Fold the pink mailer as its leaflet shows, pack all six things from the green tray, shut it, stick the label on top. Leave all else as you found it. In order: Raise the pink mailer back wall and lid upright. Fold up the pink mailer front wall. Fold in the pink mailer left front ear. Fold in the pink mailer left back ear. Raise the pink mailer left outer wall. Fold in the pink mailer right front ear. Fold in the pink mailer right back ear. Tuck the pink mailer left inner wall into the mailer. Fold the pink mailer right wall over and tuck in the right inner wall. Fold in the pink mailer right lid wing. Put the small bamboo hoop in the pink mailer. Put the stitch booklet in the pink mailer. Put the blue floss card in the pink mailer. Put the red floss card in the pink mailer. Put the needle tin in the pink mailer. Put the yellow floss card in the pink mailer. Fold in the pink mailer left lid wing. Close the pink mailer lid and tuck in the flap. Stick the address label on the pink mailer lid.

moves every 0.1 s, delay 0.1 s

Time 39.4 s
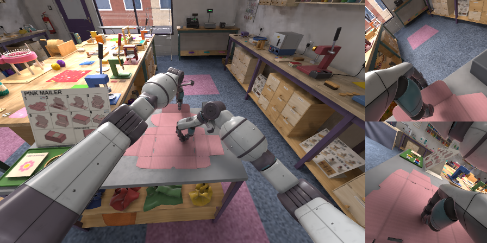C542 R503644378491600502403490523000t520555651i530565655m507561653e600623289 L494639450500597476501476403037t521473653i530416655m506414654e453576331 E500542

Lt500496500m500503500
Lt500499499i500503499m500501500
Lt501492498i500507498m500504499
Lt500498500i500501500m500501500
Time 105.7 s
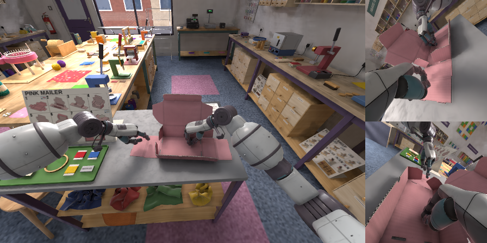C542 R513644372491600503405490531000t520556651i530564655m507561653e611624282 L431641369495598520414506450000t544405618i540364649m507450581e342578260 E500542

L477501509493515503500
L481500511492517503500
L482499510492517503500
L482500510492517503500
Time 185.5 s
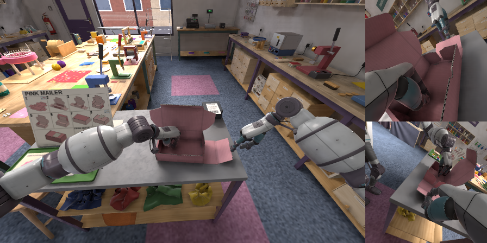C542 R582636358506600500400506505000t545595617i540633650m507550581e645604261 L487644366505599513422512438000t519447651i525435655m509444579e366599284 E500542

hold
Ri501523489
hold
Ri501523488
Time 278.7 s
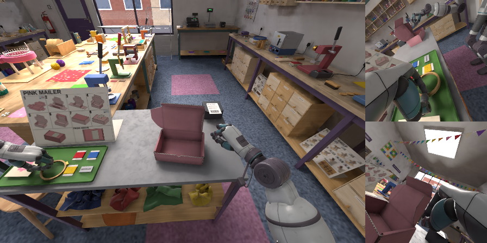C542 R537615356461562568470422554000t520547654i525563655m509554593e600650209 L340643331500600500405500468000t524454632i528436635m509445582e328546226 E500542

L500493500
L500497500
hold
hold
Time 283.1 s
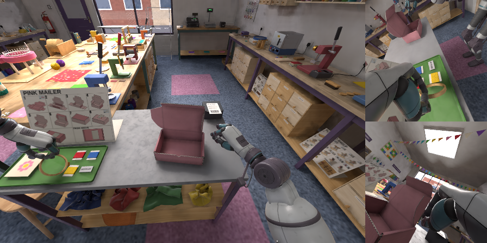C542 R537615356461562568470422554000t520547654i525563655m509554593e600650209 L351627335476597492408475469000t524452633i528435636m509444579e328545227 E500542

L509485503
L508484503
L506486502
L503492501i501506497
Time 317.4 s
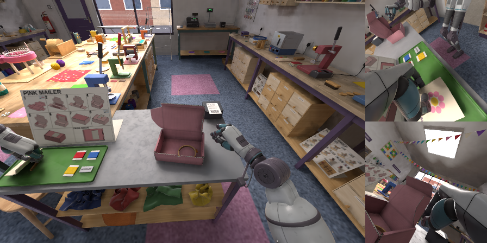C542 R537615356461562568470422554000t520548654i525563655m509554593e600650209 L322638339476597500403476497000t525452633i527430635m509444579e331558237 E500542

L497482500
L497480500
L497477500
L497474500t502491496i501507496
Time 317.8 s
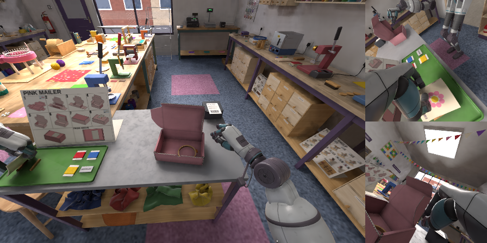C542 R537615356461562568470422554000t520548654i525563655m509554593e600650209 L321630339476597500403476497000t526451633i527431634m509444579e330555236 E500542

L499471500
L507471501500500499500
L516471503500501498500
L529478504500501497500
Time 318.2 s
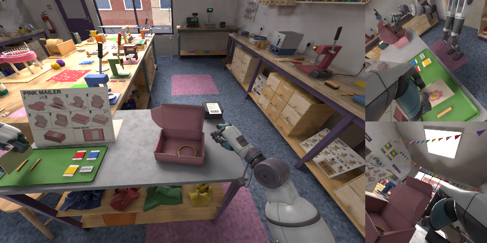C542 R537615356461562568470422554000t520548654i525563655m509554593e600650209 L321619339477597500403477497000t526451633i527431634m509444579e330552235 E500542

L538484505501501495500
L543488506502502495500
L543488506502502494500
L544489506502502494500
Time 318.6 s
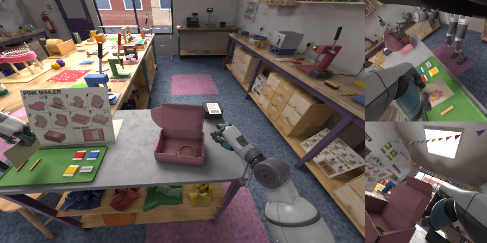C542 R537615356461562568470422554000t520548654i525563655m509554593e600650209 L336611341482598502402482498000t526451633i527431634m509444579e330551235 E500542

L544489506502501494500e500498502
L544489506502501494500
L543488506502502494500
L544488506502502494500
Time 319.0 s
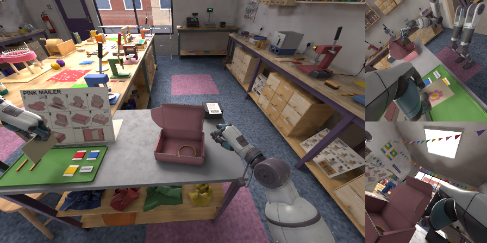C542 R537615356461562568470422554000t520548654i525563655m509554593e600650209 L354606344489599505401489500000t526451633i527431634m509444579e330551235 E500542

L544488506502502494500
L543489506502502494500
L543490507502502494500
L544492507502501495500
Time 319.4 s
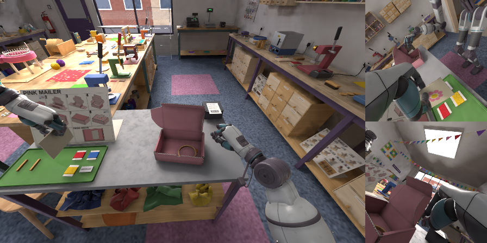C542 R537615356461562568470422554000t520548654i525563655m509554593e600650209 L373601346496600508400496503000t526451633i527431634m509444579e330554239 E500542

L545493507502501496500
L545495508502502497500e506511517
L545497508e507511520
L546499509502502500500
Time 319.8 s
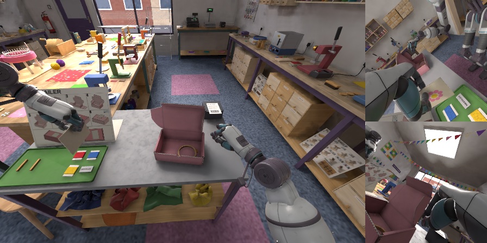C542 R537615356461562568470422554000t520548654i525563655m509554593e600650209 L391598349502599511400501505000t526451633i527431634m509444579e333559245 E500542

L546500509502502500500
L545499509502502499500
L545500509502502499500
L545500509502502500500
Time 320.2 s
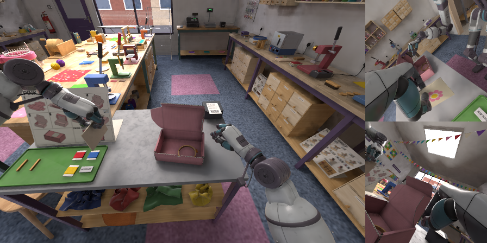C542 R537615356461562568470422554000t520548654i525563655m509554593e600650209 L410598353502599513400501507000t526451633i527431634m509444579e337565255 E500542

L546499509502502500500e514512527
L546500508502502500500
L545499507502501499500
L542500506502501499500
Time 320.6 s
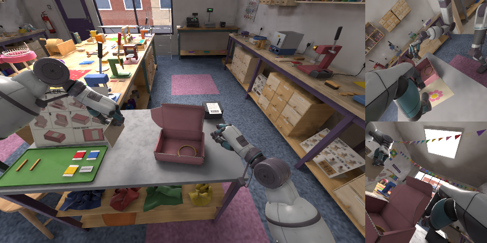C542 R537615356461562568470422554000t520548654i525563655m509554593e600650209 L429598357502599515401500510000t526451633i527431634m509444579e343570266 E500542

L538500505
L537500504
L537499503
L538499503
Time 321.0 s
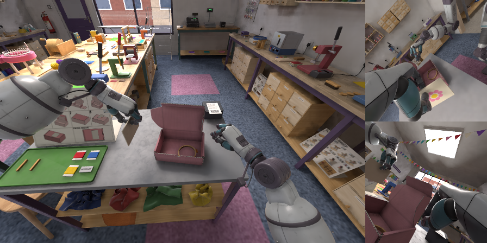C542 R537614356461562568470422554000t520548654i525563655m509554593e600650209 L446598359502599517401501511000t526451633i527431634m509444579e350576276 E500542

L537500503e518505522
L537500503e518504521
L534499503
L523500501
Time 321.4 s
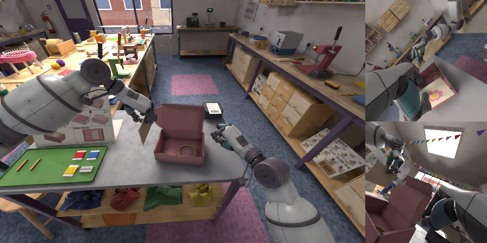C542 R537615356461562568470422554000t520548654i525563655m509554593e600650209 L461598361502599517401500511000t526451633i527431634m509444579e358578286 E500542

hold
hold
hold
hold
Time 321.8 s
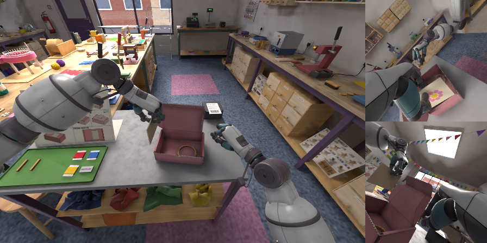C542 R537615356461562568470422554000t520548654i525563655m509554593e600650209 L467598361503599517401501511000t526451633i527431634m509444579e361580289 E500542

hold
hold
hold
hold
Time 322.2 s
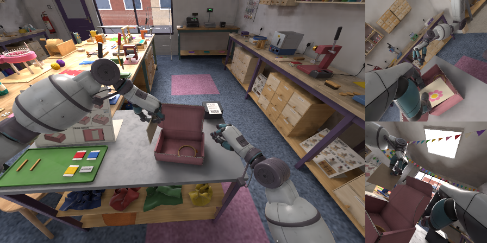C542 R537615356461562568470422554000t520548654i525563655m509554593e600650209 L467598361503599517401501511000t526451633i527431634m509444579e361580289 E500542

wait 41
L512508502498498502500
L523517503497497504500
L530523505496497505500
L527523505497497505500
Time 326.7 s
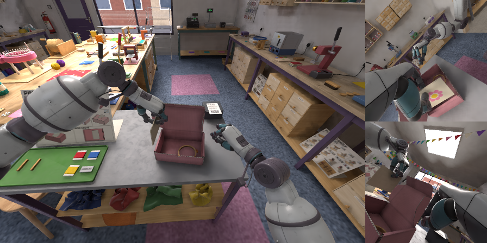C542 R538615356461562568469422554000t520548654i525563655m509554593e600650209 L471601362500599514400499509000t526451633i527431634m509444579e365581293 E500542

L518526503
L507530501500499501500
L501533500
L501532500
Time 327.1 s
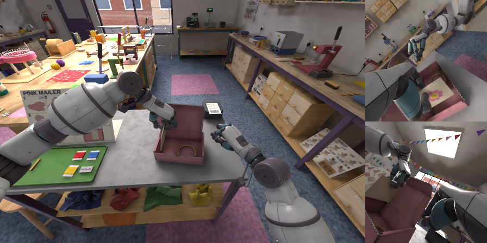C542 R537615356461562568470422554000t520548654i525563655m509554593e600650209 L478612363495599511400494506000t526451633i527431634m509444579e371586296 E500542

L503529500500500502500e502507498
L505524501500499505500
L509519501500499508500
L512515500500499510500
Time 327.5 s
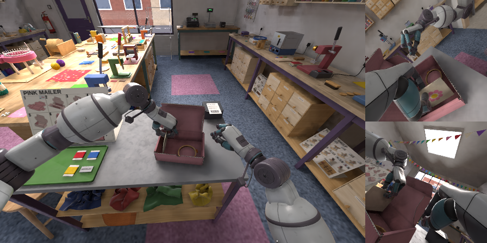C542 R537615356461562568470422554000t520548654i525563655m509554593e600650209 L480624363492599511401491505000t526451633i527431634m509444579e372589295 E500542

L517510500500499510500
L518508500499499510500
L513505500
hold
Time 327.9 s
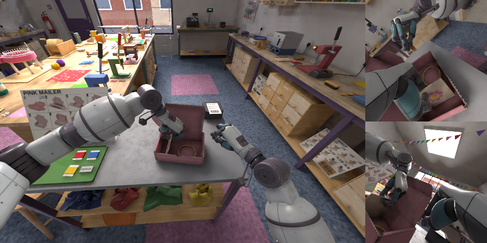C542 R537615356461562568470422554000t520548654i525563655m509554593e600650209 L485630364478597510403477504000t526450633i527431634m509444579e381589302 E500542

hold
hold
hold
hold
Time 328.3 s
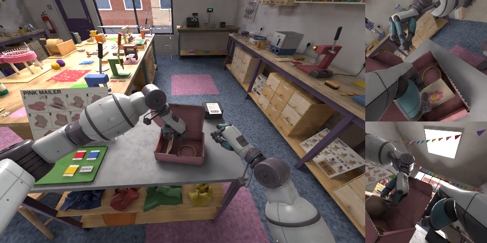C542 R538615356461562568470422554000t520548654i525563655m509554593e600650209 L486630364476597510403476504000t526450633i527431634m509444579e382589304 E500542

hold
hold
hold
hold
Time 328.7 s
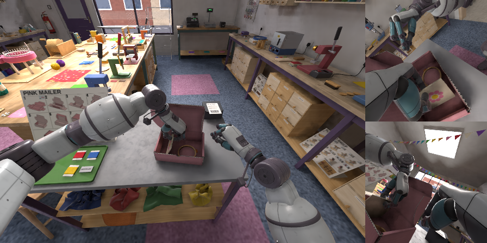C542 R537615356461562568470422554000t520548654i525563655m509554593e600650209 L486630364476597510403476504000t526450633i527431634m509444579e382589304 E500542

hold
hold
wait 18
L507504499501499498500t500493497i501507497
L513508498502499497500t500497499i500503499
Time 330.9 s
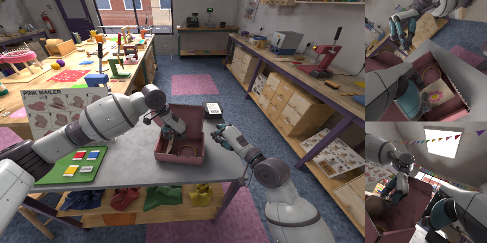C542 R537615356461562568470422554000t520548654i525563655m509554593e600650209 L486630364476597510403476504000t526450633i527431634m509444579e382589304 E500542

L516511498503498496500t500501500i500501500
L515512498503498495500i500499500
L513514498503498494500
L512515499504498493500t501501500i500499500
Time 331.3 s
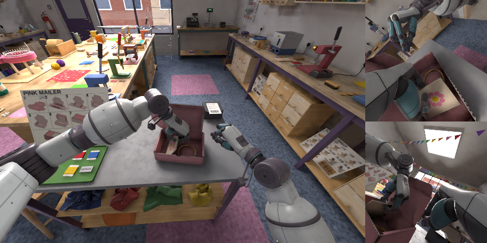C542 R537615356461562568470422554000t520548654i525563655m509554593e600650209 L492633363481597512402481501000t525452633i527429635m509444579e383593303 E500542

L510516499504498493500t501502500i500499499
L509516498503498493500t500507500i499496499m500501502
L509516499502498493500t499512500i499491499m500501507
L510514499501499494500t499515500i499488499m500502509
